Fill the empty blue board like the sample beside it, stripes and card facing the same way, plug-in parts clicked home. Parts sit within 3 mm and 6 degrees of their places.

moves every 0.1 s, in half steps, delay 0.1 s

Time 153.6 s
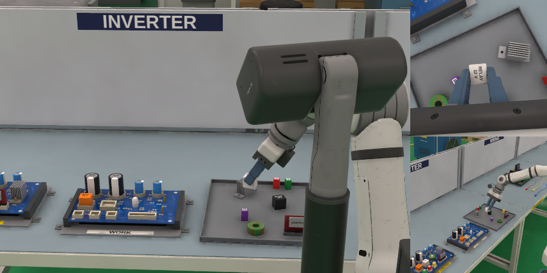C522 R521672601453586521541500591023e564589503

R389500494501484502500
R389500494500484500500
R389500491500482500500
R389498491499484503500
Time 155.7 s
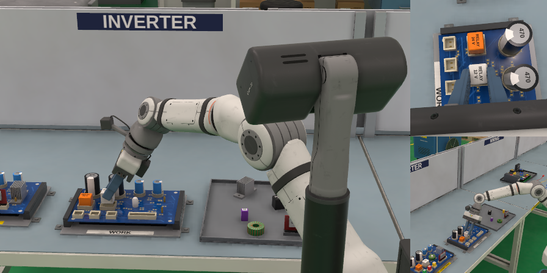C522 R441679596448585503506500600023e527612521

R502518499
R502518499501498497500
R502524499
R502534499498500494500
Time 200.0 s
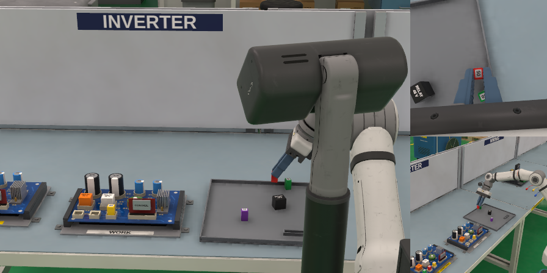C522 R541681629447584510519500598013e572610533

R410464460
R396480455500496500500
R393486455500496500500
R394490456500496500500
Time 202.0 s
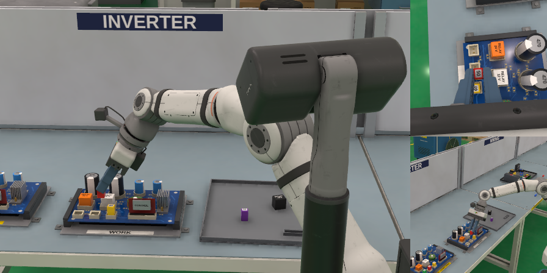C522 R438672586447585503506500600013e529605514

R485536493
R500518500
R503506501
hold
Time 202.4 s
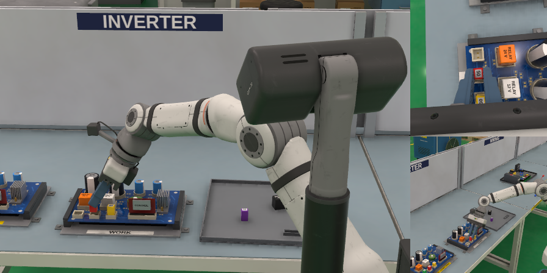C522 R435678584447585503505500600013e526608514

hold
R503504501498500501500
R504510499
R504516499
R502518499501500497500
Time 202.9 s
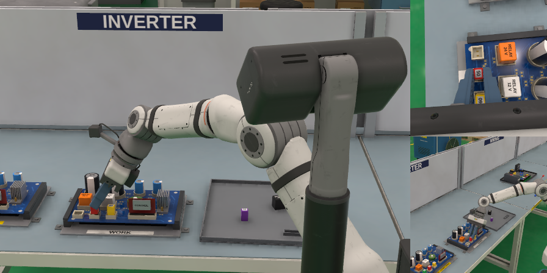C522 R436680584446584502505500600013e527608515

R502524499
R503530501498500494500
R503536501
R503540501497500492500
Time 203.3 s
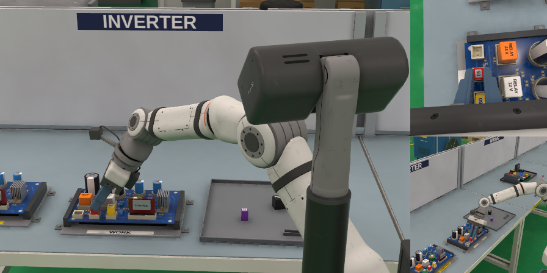C522 R436681584446584503505500600013e526608515

R503536501
hold
R503526501
R503514501499500496500
R503504501499500498500
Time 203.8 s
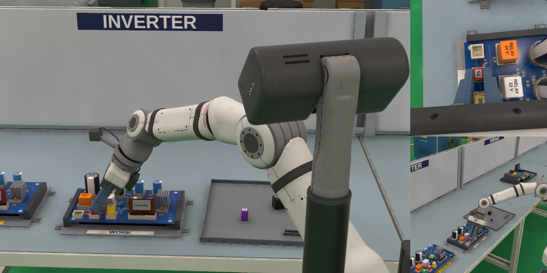C522 R436681584446584503505500600013e526608515

R502496499
R502494499500500500500
hold
hold
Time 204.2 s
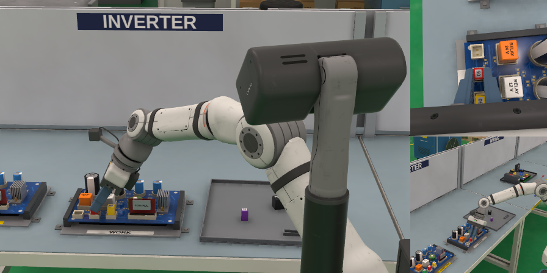C522 R436681584446584503505500600013e526608515

R502494499498500501510
R502494499498500501505
hold
hold
hold
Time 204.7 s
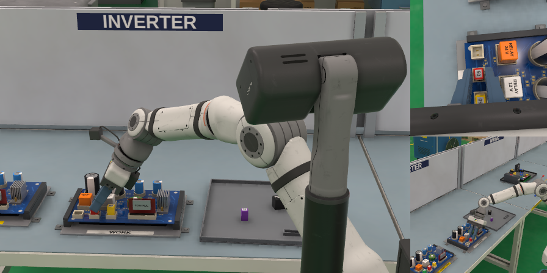C522 R436681584446584502505501600019e527608515

hold
R500502500
hold
hold
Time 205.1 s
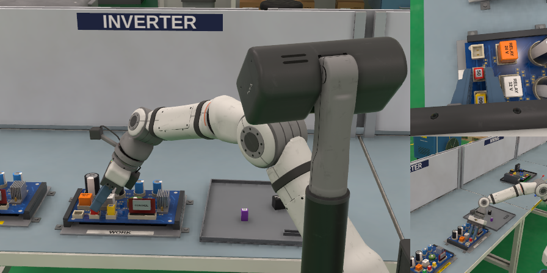C522 R436681584446584502505501600018e527608515

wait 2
R507488500
R517474500500502500500
R541454503500504500500
R562446508500510500500
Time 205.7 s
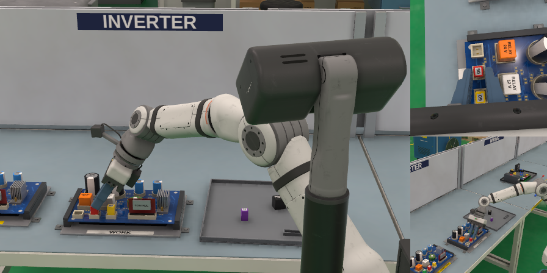C522 R437678584446584502506501600018e528607514

R586450519500520500500
R600468526500530500504
R605488532502538499500
R604500535501540497500
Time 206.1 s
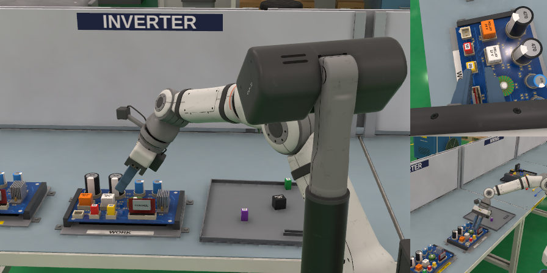C522 R453669588446584509519501598018e538598509

R604506538499540498500
R605508539500540500500
R605506537500542500500
R605506537500542500500
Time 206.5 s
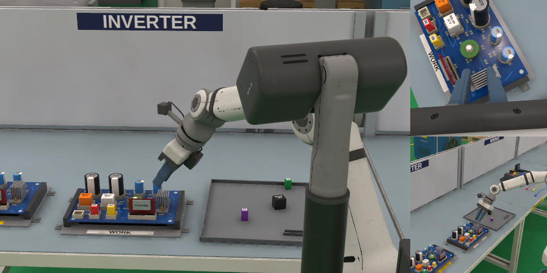C522 R475670595452584524545501589022e548593504

R607508538501540497500
R605508537501540497500
R604506535502542499500
R607506535500542500500
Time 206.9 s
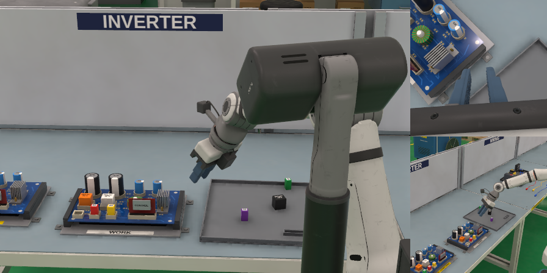C522 R496672603461584537569500572022e555590501

R607508535500540500500
R605508537499540498500
R606506534501542497500
R607506535502542499500
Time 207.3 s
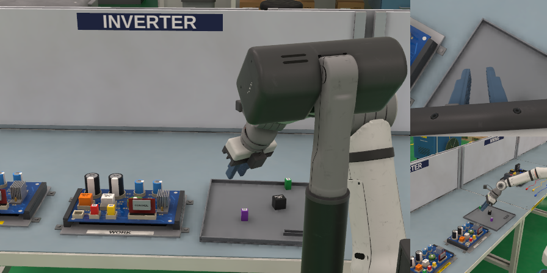C522 R518673610473584547587500550022e560589500

R610508536500540500500
R608514537500538500500
R594526542501530497500
R577534544501520497500
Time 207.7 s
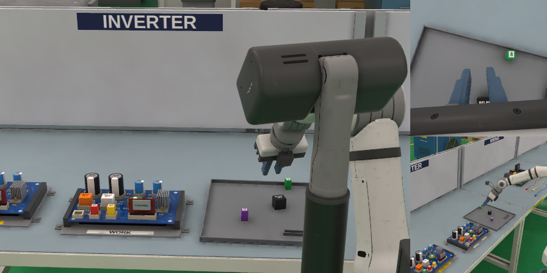C522 R540675618487584552597500523022e564589502

R547536536500510500500
R520528525500504500500
R502514511
hold
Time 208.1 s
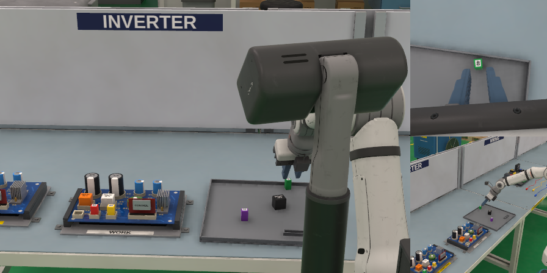C522 R551681625493584553599500514022e566593510

hold
hold
R498506504
R498512508
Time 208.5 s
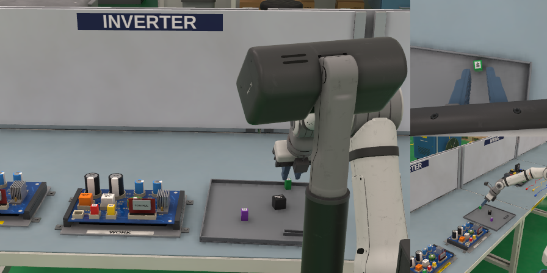C522 R551682625493584553599499514022e566593510

R496520515
R495526518500498500500
R497524517
R501516512
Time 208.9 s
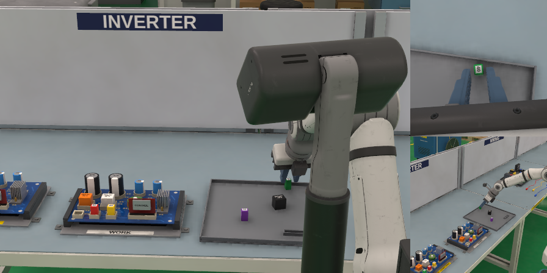C522 R550686628493584553599499514022e565595514

R501508504
hold
hold
R500498500500500500478
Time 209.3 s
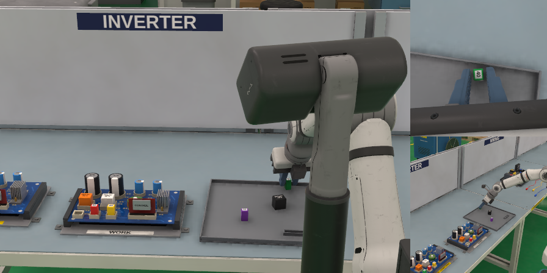C522 R550688630493584553599499515022e565596516

hold
hold
hold
hold
hold
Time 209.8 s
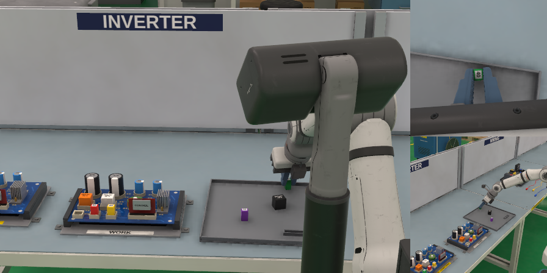C522 R550688630493584553599499515013e565596516

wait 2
R499488498
R496472498
R481448494503496501500
R461436486502492499500
R430442476500484500500
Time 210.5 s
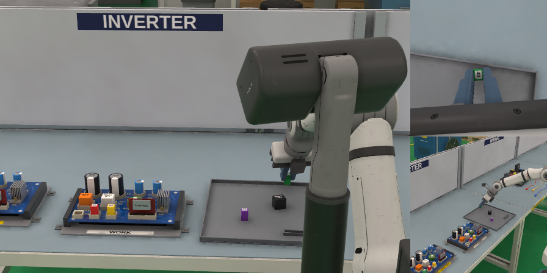C522 R549683629492584554599499515013e565595514

R404460469498476501500
R390478464500468500500
R386486462500464500500
R385490460500462500500
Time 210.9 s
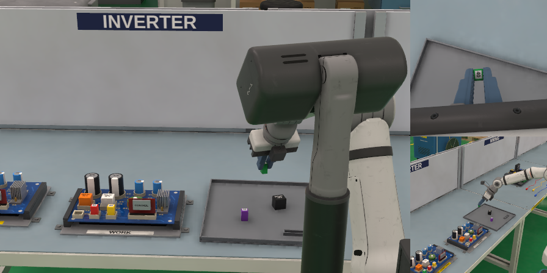C522 R531674623484584552595499530013e561592508

R386492462499460503500
R387492459499460503500
R388490461498462501500
R386490462500462500500
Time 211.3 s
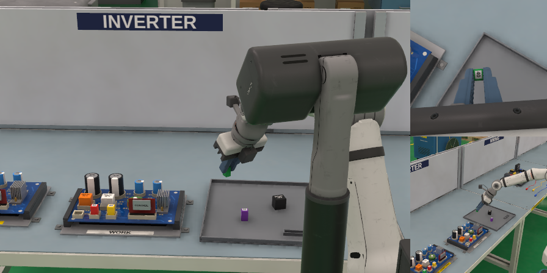C522 R508672615470584545583499555013e556592506

R388490461500462500500
R390492460500462500500
R388490458500462500500
R387490459499462503500
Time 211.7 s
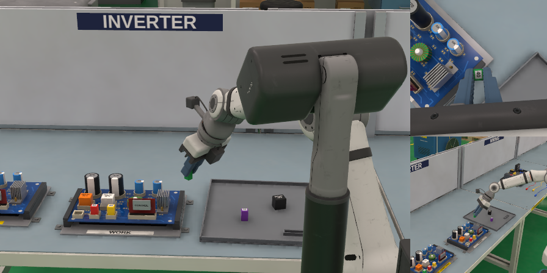C522 R485670607460584536566499575013e549594507

R388490458499462503500
R390492460500462500500
R390492460500460500500
R390492460500460500500
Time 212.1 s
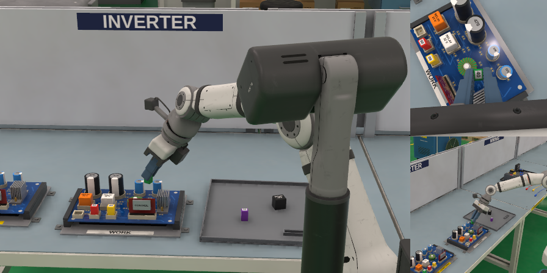C522 R462669598452584524543499590013e541598509

R391490458499462503500
R391498458499466503500
R395512461500470500500
R415536469500476500500
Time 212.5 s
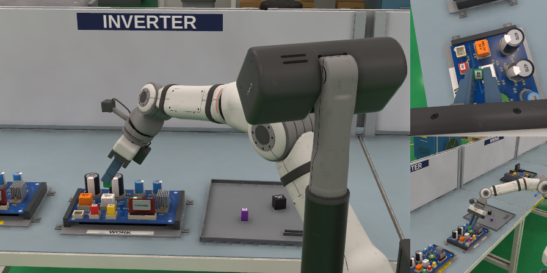C522 R439667590447584510518500598013e530605513

R439554479501484502500
R469554490
R488538496
R500518500500500500500
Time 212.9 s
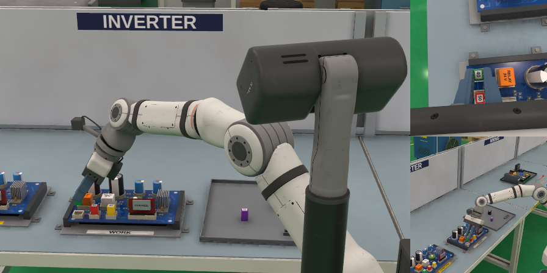C522 R426677585446584503505499600013e521613516

R503506501
hold
hold
hold
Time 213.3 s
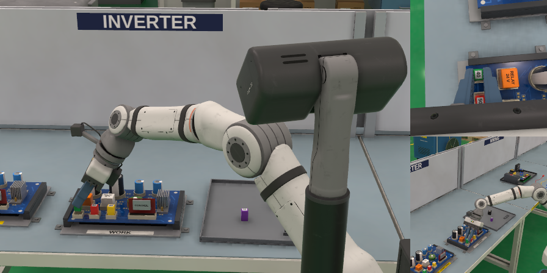C522 R426679585446584503505499600013e521613517

hold
R499502498
R499506498499500498500
R501508497
R502510499
R500512500
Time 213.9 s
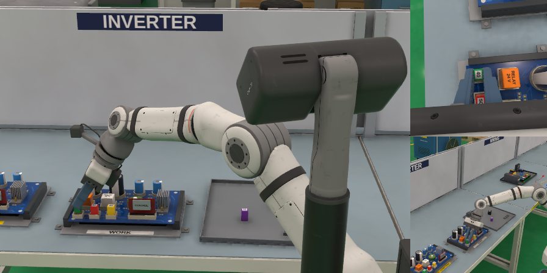C522 R426680585447585503505500600013e520614517

R500518500499500498500
R502522499499500496500
R502528499498498494500
R502532499
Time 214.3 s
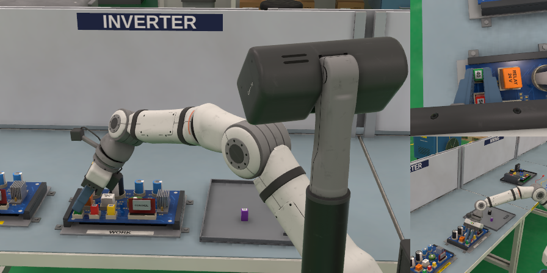C522 R426682585447584503505500600013e520614517

R502534499498500494500
R502536499
R502536499497500492500
R502526499498500494500
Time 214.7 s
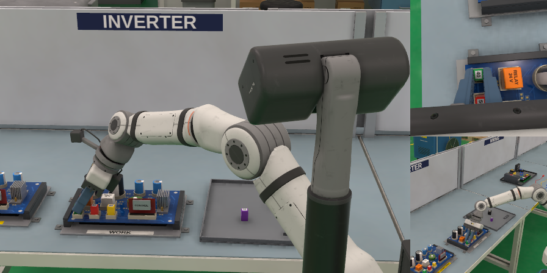C522 R426682585447584503505499600013e520614517

R502514499498500497500
R502504499
R500496500497500499500
R500494500
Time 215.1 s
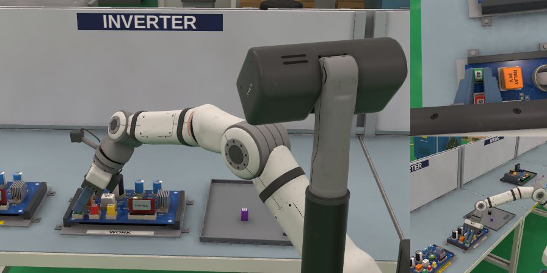C522 R426682585447585503505500600013e520614517

hold
hold
R502494499501500502510
R502494499501500502505
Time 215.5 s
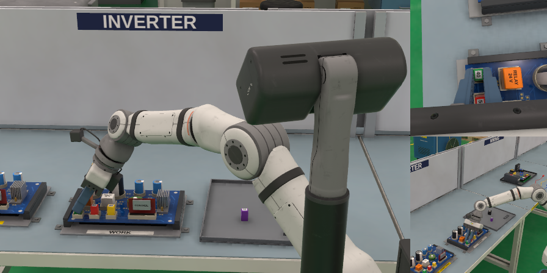C522 R426682585447585502505501600013e520615517

hold
R500502500
hold
hold
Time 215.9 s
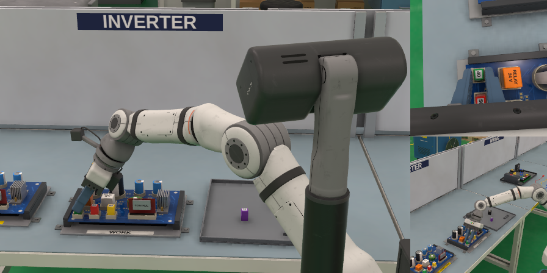C522 R426682585447584502505500600018e520614517

R502496499
R507488500
R517472500
R529456500
R539438497
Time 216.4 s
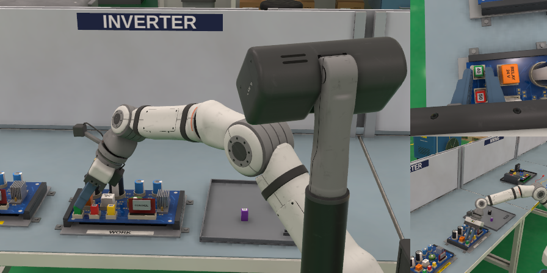C522 R428678585447584502505501600018e521613517

R548424496
R549422498
R545428498
R535446498500498500540
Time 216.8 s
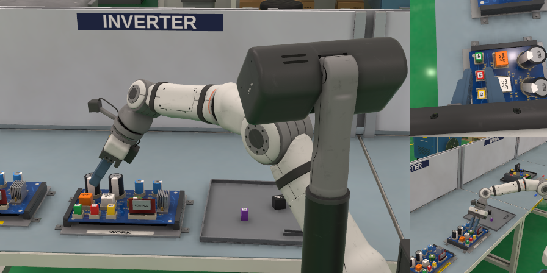C522 R437663584446584503505500600018e528605513

R522464497500498500540
R512480499500500500540
R506492501499500498540
R503498501500500500540
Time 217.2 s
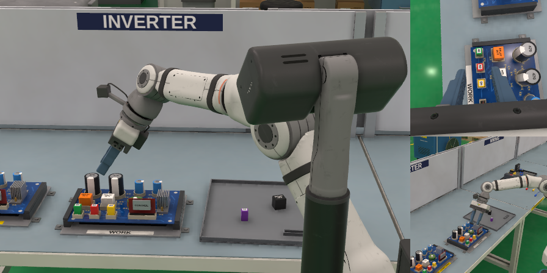C522 R442656584446584502505500600041e532602511

R500500500500500500540
R499500498500500500540
R499500498500500500540
R500500500500500500538
